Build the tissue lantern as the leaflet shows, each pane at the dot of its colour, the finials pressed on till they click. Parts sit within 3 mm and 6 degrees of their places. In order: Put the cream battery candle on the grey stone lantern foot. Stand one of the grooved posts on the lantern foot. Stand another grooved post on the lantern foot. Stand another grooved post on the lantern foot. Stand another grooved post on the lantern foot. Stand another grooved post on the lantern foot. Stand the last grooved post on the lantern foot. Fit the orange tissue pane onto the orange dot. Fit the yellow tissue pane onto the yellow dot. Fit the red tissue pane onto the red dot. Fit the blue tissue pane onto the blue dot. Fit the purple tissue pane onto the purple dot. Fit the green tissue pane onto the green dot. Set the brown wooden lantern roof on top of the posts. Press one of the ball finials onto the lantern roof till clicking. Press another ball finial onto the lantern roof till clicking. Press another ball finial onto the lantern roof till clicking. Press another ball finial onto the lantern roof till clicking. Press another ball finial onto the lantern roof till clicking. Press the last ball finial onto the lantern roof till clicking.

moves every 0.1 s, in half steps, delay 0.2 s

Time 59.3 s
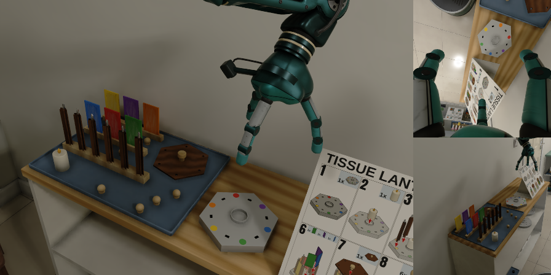C535 R536586379500600500567500574148t500416653i573542653m427542653e489508370

hold
B502500495
B507500482
R502500499 B514500464
B520499449
R507504500 B524499438
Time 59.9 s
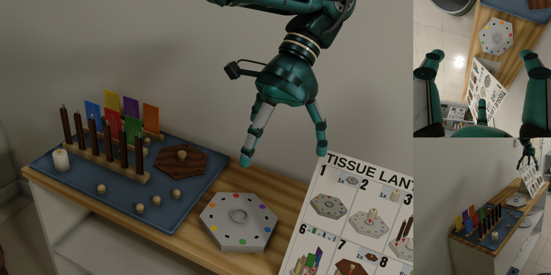C535 R539585375500600500569500572148t500416653i573542653m427542653e491508369

B526498434
B526498435
B523499444
R496498499 B518499456
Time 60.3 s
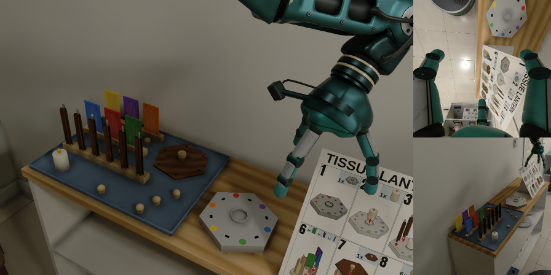C535 R554586355500600500582500558148t500416653i573542653m427542653e504508358

B512500470
B505500487
R496498505
hold
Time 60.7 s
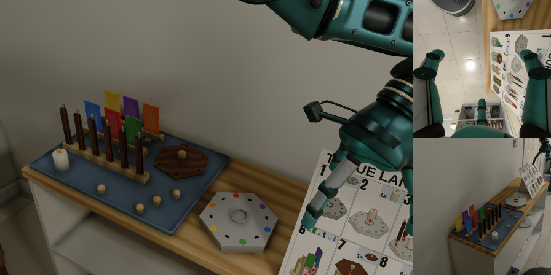C535 R562586341500600500588500548148t500416653i573542653m427542653e514508348

hold
hold
R503500500
hold
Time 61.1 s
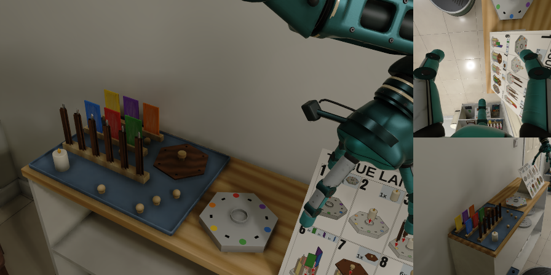C535 R561586341500600500588500548148t500416653i573542653m427542653e514508348

hold
hold
R517504508502488491500t500503500i498499500m502499500
R536510515504474485500t500508500i493496500m507496500
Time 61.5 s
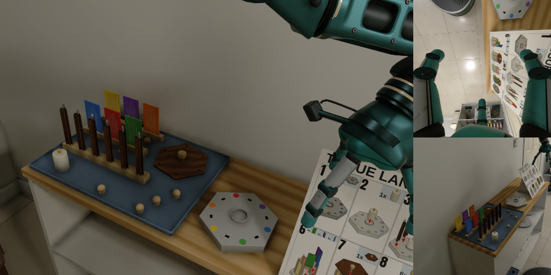C535 R561586341500600500588500548148t500416653i573542653m427542653e514508349

R544512529505460484500t500512500i490494500m510494500
R534514541504448488500t500511500i490494500m510494500
R504508561504436505500t500508500i491495500m509495500
R475504579503428520500t500505500i491495500m509495500
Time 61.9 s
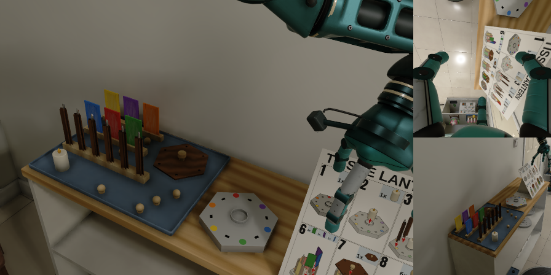C535 R569588347509599505570490571129t500427653i563536653m437536653e514507353

R473502601498418519500t500504500i491495500m509495500
R481502617497412513500t500505500i491495500m509495500
R478504624496420512500t500507500i491495500m509495500
R480504585497452508500t500508500i490494500m510494500
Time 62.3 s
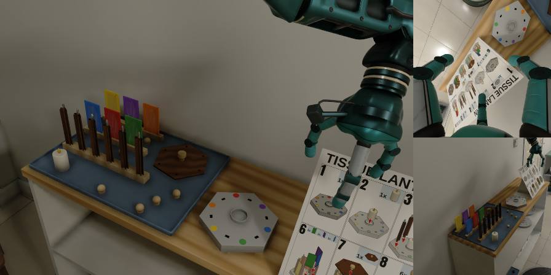C535 R564589364494600506527496596111t500433653i554531653m446531653e512508362

R492502534499484502500t500509500i490494500m510494500
R500498500500498500500t500508500i490494500m510494500
Rt500508500i490494500m510494500
Rt500508500i489494500m511494500
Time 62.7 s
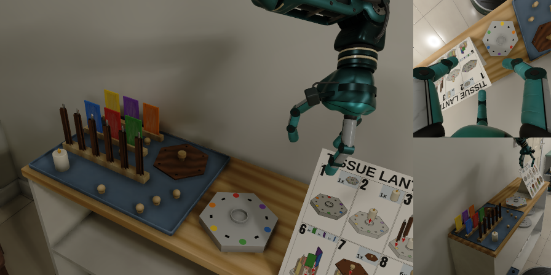C535 R561589379489599501497498600085t500444653i542524653m458524653e509509375

Rt500509500i490494500m510494500
Rt500512500i495497500m505497500
R500500503t500512500i496498500m504498500
R501502506
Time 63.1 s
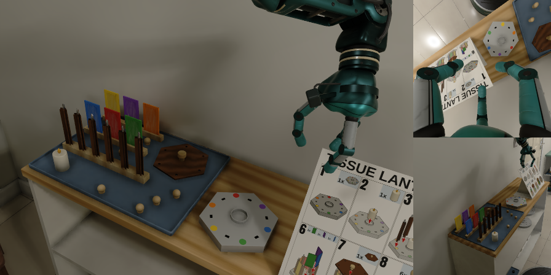C535 R561589378488599502497498600063t500453653i531518653m469518653e509509375

R497504518501496498500t500508498i487493496m513493496
R493508535501490498500t500503500i499500500m501500500
R491510558500486497500t500503500
R482516579500480497500
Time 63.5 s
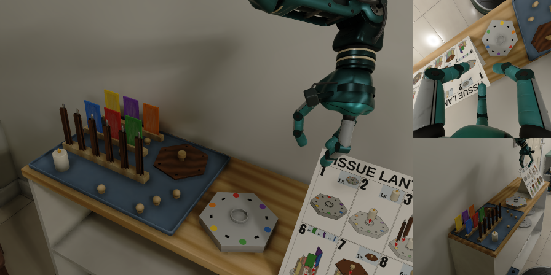C535 R561590381489599502495498600045t500465652i524514651m475514651e508510376

R473518598501476498500e465540549
R462522609502472497500e457550556
R449524619504468495500e447558560
R434524628504464495500e435558561
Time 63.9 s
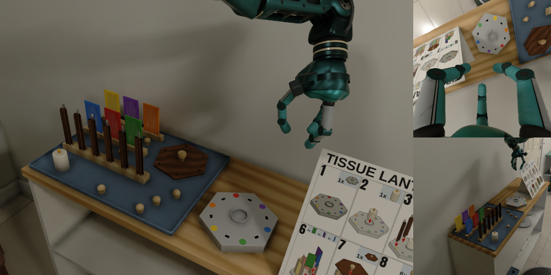C535 R555594402491600500476498597049t500466653i528516653m472516653e500519388

R415526634504462495500
R398524636504458495500
R381524628504456495500
R365524620505456496500
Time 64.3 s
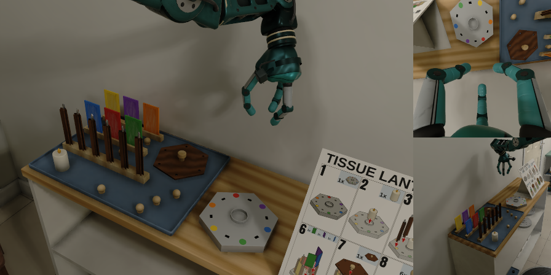C535 R541598427494600501453497588050t500467653i528516653m472516653e489529397

R353522606506456495500
R342520588508454496500
R335518570507454498500
R336514553507456498500
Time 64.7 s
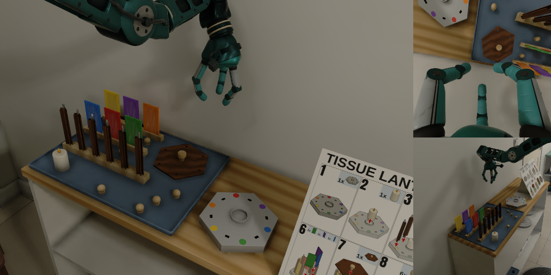C535 R506604455498600503423496564050t500467653i528516653m472516653e462548406

R339510535507458498500
R344508516506458499500
R355504502504460501500
R369502490504464501500
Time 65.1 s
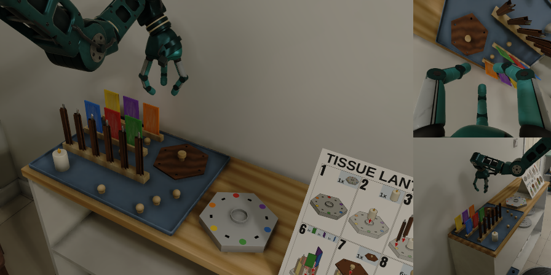C535 R471606463499600507407496536050t500467653i528516653m472516653e441560402

R383500481504468501500
R400500476504472501500
R417500477504476501500
R434498477503480502500
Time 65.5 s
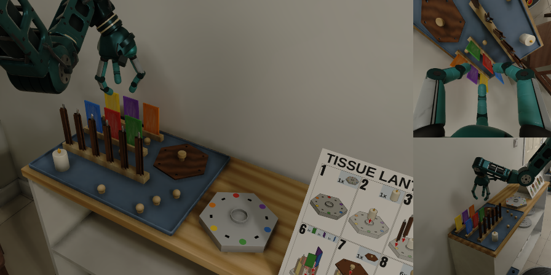C535 R445606459497599510401496512050t500467653i528516653m472516653e429568393

R450498479502484501500
R465498486502488501500
R483500492
R494500498
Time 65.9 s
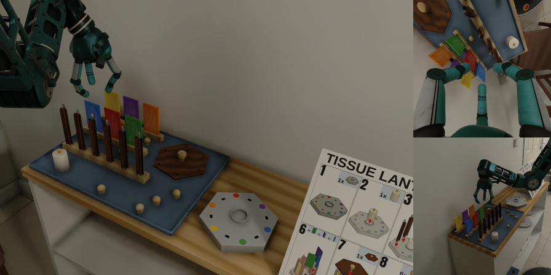C535 R434606455496599511400496500050t500467653i528516653m472516653e425571388

hold
hold
R498502499
R485510491498498496500
R466524482496498492500
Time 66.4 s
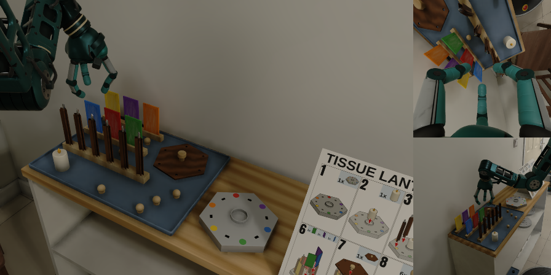C535 R432606455495599511400495499050t500467653i528516653m472516653e424571387

R440546469496498489500
R423566459496500489500
R426586456492508494500
R439600458492518501500
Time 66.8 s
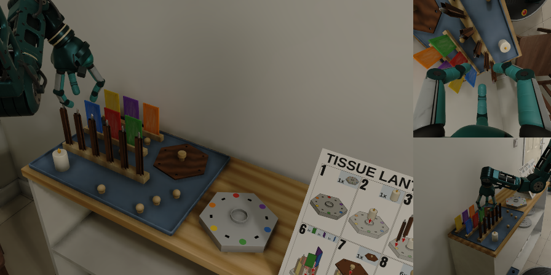C535 R421616449502600508400503498050t500467653i528516653m472516653e419573381

R457596467491528505500
R474584475491532508500
R487560487492524507500
R495540494498512503500
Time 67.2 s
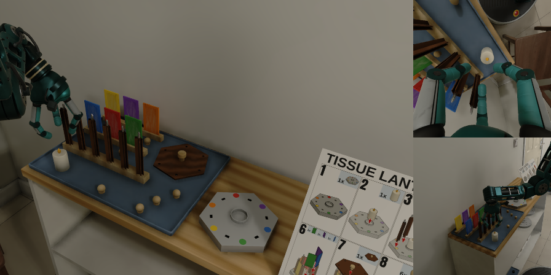C535 R411636441501600501401501516050t500467653i528516653m472516653e416573381

R498518499
R500506497
hold
hold
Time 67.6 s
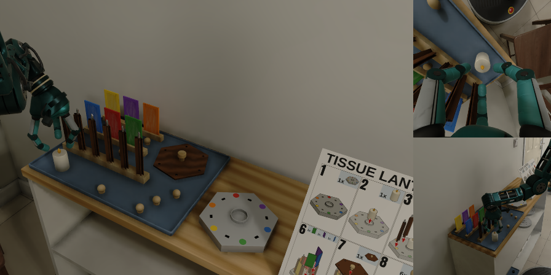C535 R410641440500600500402500521050t500467653i528516653m472516653e415572383

hold
R500502497
R500506493
R500518493499500502500
R500530497
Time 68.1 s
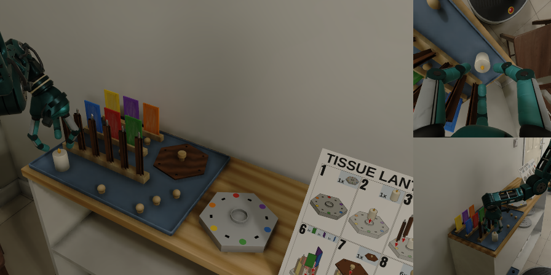C535 R410642439500600500402500521050t500467653i528516653m472516653e415573382

R500538500
R500540500t500503500i497498500m503498500
R500532500t500505500i495497500m505497500
R500520500t500505500
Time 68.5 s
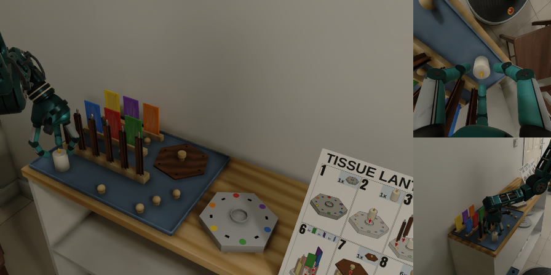C535 R410647439499600499402500521050t500467653i528516653m472516653e415572383

R500510500t500505500i495497500m505497500
Rt500505500i495497500m505497500
Rt500505500i495497500m505497500
Rt500501500i498499500m501499500
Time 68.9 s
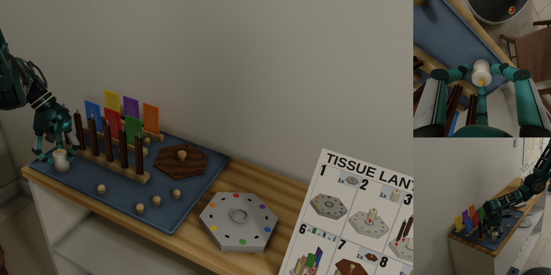C535 R410653439500600499402500521039t500472653i524514653m476514653e414571385

Rt500506497i492495496m509495496
Rt500512494i484491491m516491491
R500496500t500517492i478488487m522487487
R500482500i480488489m521488489
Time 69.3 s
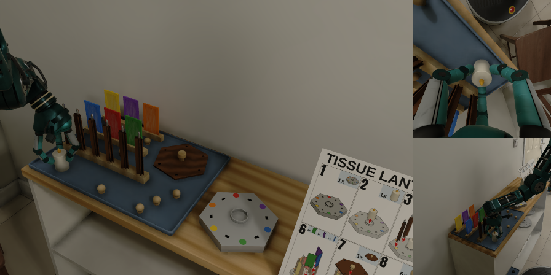C535 R410653439499600500402500521034t500474652i521512653m478512653e414571385

R503462500
R513438500503492500500
R528416499504484501500
R544402498507478500500
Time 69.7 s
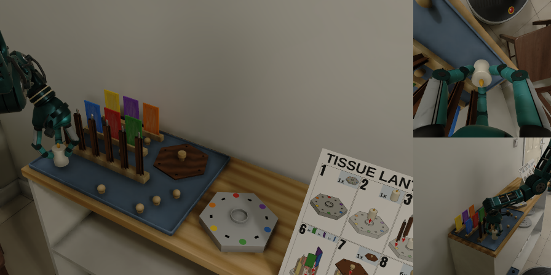C535 R411645439500600501402499519032t500475652i520512652m479512652e416573381

R558394497508474499500
R572392498508474496500
R583396501509480495500
R596412506506492492500
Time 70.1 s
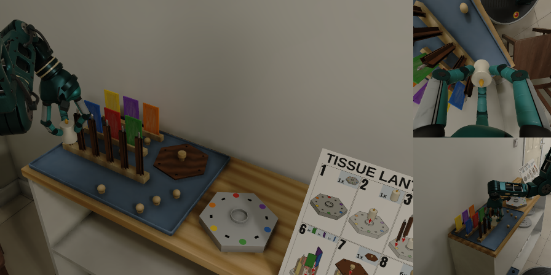C535 R420625439499600506400499503032t500475652i520512652m479512652e421576374

R609430513502504491500
R622458518494518495500
R631486517487530497500
R635508508484538501500
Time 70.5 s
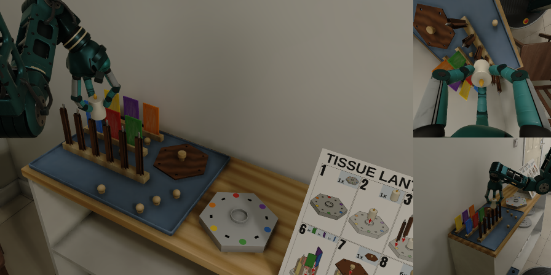C535 R442608441503600509400503500032t500475652i520512652m479512652e426577374

R634522497486544502500
R630532481489548504500
R625538465491546505500
R621542451493542502500
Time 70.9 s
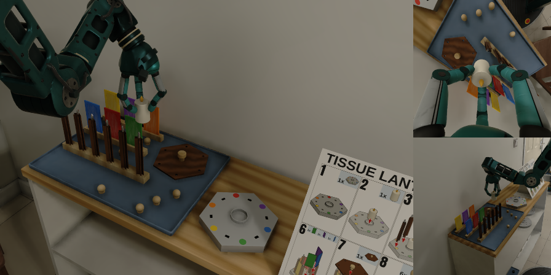C535 R471610441502600497404503529032t500475652i520512652m479512652e436572385

R614546444494536501500
R607548436497530500500
R605548429500526500500
R600548423504520498500
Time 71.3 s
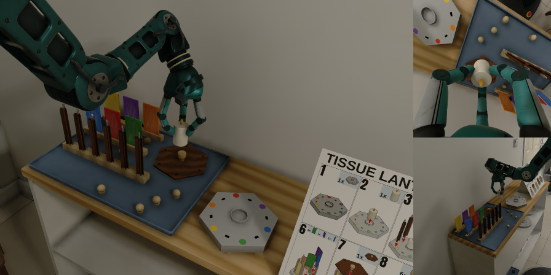C535 R496620430497600492417502556032t500475652i520512652m479512652e450568387

R597548420505514496500
R592550417505510496500
R586552417506506495500
R573552428508502493500
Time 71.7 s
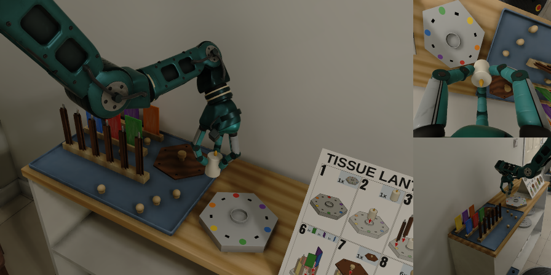C535 R518630414496600495426500567032t500475652i520512652m479512652e460567382

R557548443505500494500
R533540467504500495500
R513530487
R502518497m520487489
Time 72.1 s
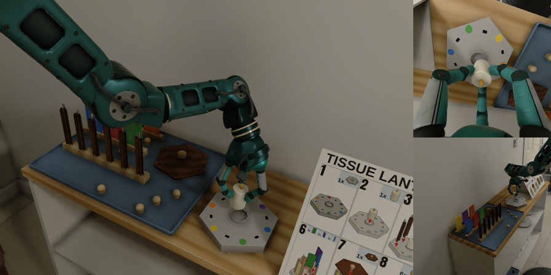C535 R532641399498600499427499569032t500475652i520512652m479512652e468567375

Rm520487489
Rm519487489
Rm519487489
Rm519487489
Rm519487489
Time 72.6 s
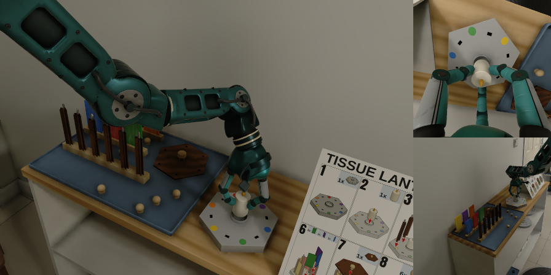C535 R533644399499600500427500569032t500475652i520512652m479512652e469566375

Rm519487489
Rm519487489
Rm519487489
R500502497498500499500i481488489m519487489
R498506493i481488489m519487489
R498508496i481488490m519487489
R498510499i481488490m519487489
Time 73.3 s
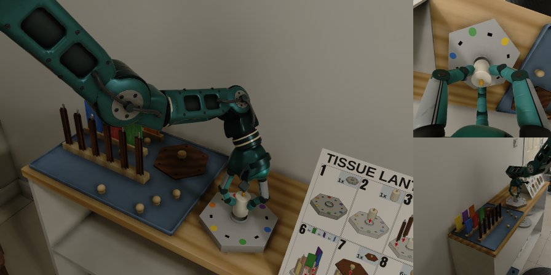C535 R533645398500600499427501568032t500475652i520512652m479512652e469566375

R500510500i481488490m519487489
R500510500i481488490m519487489
R500512500i481488490m519487489
R500510500i481488490m519487489
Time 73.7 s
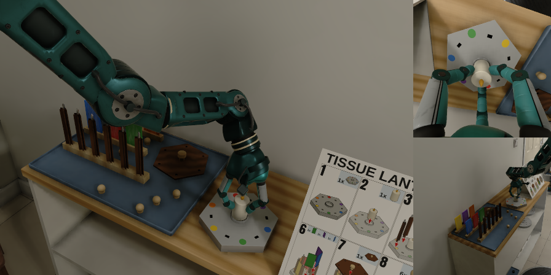C535 R533647398500600499427501568032t500475652i520512652m479512652e469566375

Ri481488490m519487489
Ri481487490m519487490
R500502500i481487490m519487490
Ri481487490m519487490
Rt500511496i487492494m513491494
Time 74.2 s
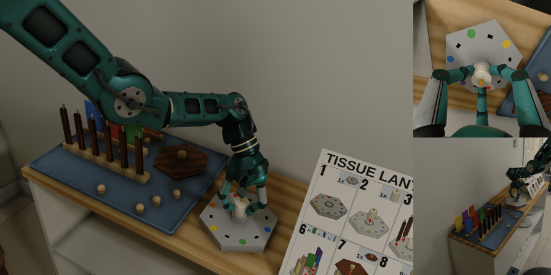C535 R533648398500600499427501568033t500474652i521512652m479512652e470565375

R500500500t500503499i497498499m503498499
Rt500499500i501500500m499500500
Rt500499500i501501500m499501500
Rt500498500i501501500m499501500
Rt500498500i502501500m498501500
R500496500t500493500i507504500m494504500
R500480500
R499462502t500497500i505503500
R491438505500498500500
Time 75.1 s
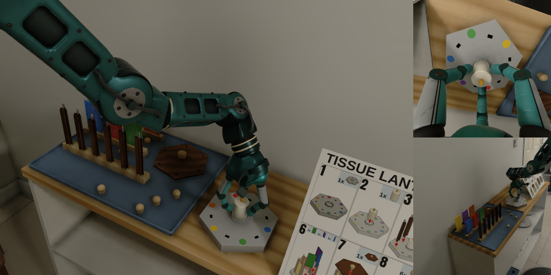C535 R533647398500600499427501569047t500467652i527516652m473515653e469566375

R473424515500496500500t500504500i496498500m504498500
R440424535499492502500t500504500
R411436553497486500500t500504500
R396448564497482500500i497498499m504498499
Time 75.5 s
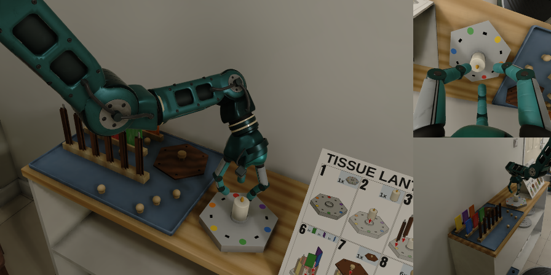C535 R529634400501600499426501567046t500469652i527516653m473516653e464569373

R388460568498480503500t500500501i499500500m501500500
R384468569499476504500t500502500i496498499m504498499
R382472568499474504500t500508497i489494496m510494496
R379476569499474504500t500501499i500500501m499500500
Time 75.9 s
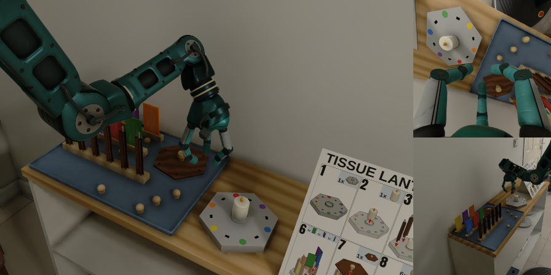C535 R503622415500600498416502554039t500471653i524514652m477513652e449574374

R378478567499472504500t500499500i503501501
R379480566500470503500
R376482566500470503500
R376488566500468503500
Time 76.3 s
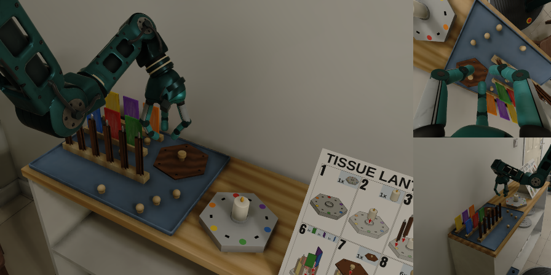C535 R477617430500600497407501536036t500473652i523513652m477513652e440575377

R376492563500466503500
R375494561503466502500
R382500555504470501500
R395506548504472501500
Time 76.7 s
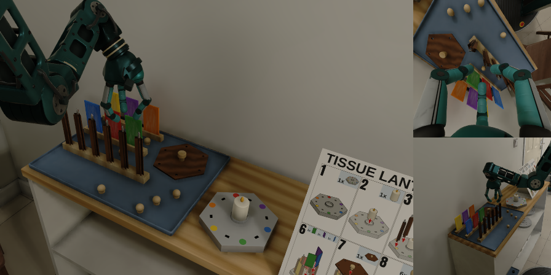C535 R451615443500600498401500512038t500473652i524514652m476514652e430574383

R419512536503478500500
R450518522502486501500
R477520510
R493514502
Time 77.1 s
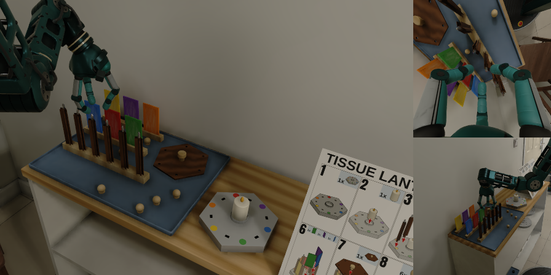C535 R433617451501600499400501496038t500473652i524514652m476514652e424572386

R499504502
hold
hold
hold
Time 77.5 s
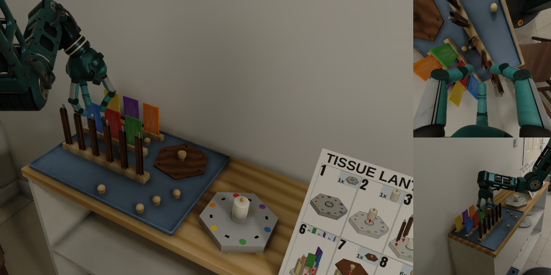C535 R432619451500600500400500496038t500473652i524514652m476514652e423572386

R501502496500498500500
R502508491
R500524493
R500542497t500502500i498499500m502499500
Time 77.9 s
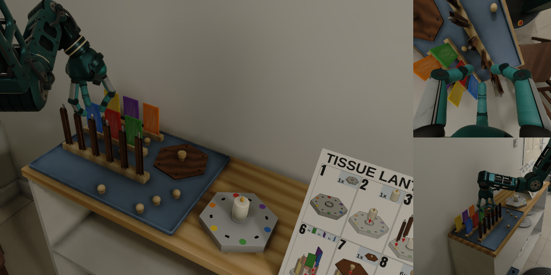C535 R432620451500600500400500495038t500473652i524514652m476514652e423572386

R500554500t500504500i496498500m504498500
R500554500
R500542500t500504500i496498500m504498500
R500528500t500504500i496498500m504498500
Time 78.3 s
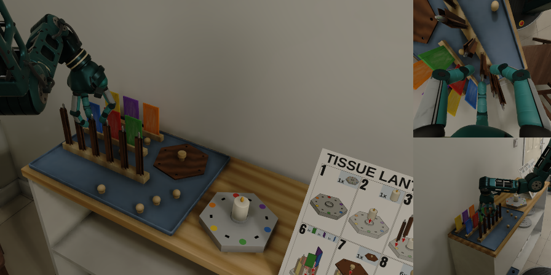C535 R432629450500600499400500495033t500475652i522512652m478513652e423572384

R500512500i496498500
Rt500504500i496498500m504498500
Rt500504500i496498500m504498500
Ri496498500m504498500
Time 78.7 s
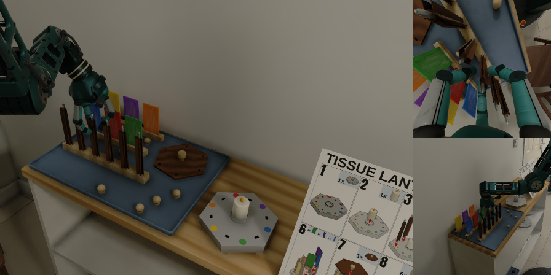C535 R432634450500600499400500495024t500480652i517510652m482510652e423572384

Rt500504500i496497500m504498500
Rt500504500i496497500m504498500
Ri495497500m504498500
Rt500504501i495497500m504498500
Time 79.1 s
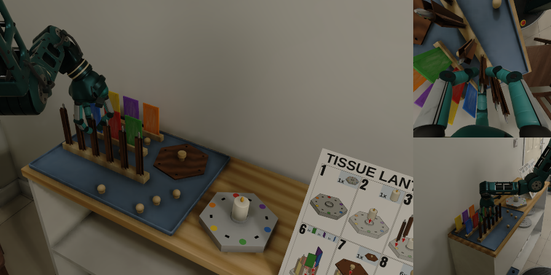C535 R432634450500600500400500495015t500484652i513508653m486508652e423573384

Rt500505498i492496496m507496496
Rt500518490i477487483m523487484
Rt500528479i464479466m535480468
Rt500531476i461478460m537479463
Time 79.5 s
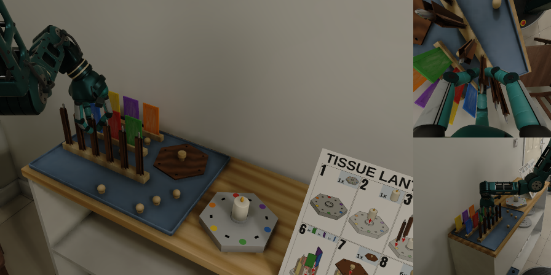C535 R432634450500600500400500495009t500487653i511506653m489506652e423573384

R500496500t500529479m535480466
R500478500t500526481i461477461m533481468
R506456502
R524440511t500525482
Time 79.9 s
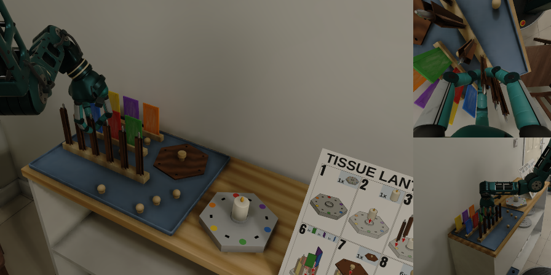C535 R432633450500600499400500495004t500491649i511507652m492504650e423573384

R550436521499502502500
R582444518496504502500
R612460505496506502500
R627476486496508502500i460477460m533482469
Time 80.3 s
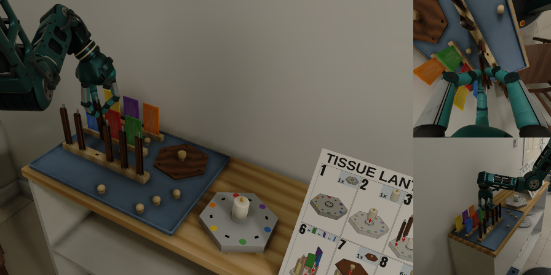C535 R439621453499600499400499496004t500492649i512507653m492504650e425571387

R632486470499508502500m533483469
R631492457500508500500t501524483m534483469
R627498449498506499500t501524483i460477459m534483469
R626504448497504500500t501524483m534483469
